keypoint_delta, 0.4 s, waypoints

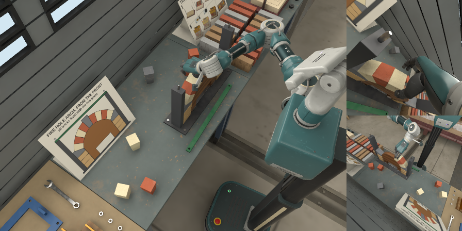R 99 1077 859, 19 94 29, -82 -1 57, 70, tips 15 4 124, 24 89 126, 6 90 125, -10 41 66, -22 40 59. Base. Camera 1369, 0 86 51, 100 -1 0

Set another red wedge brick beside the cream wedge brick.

R496479585497500475506511472t500500500i500501500m500500500r500500500l501499501 B500500500
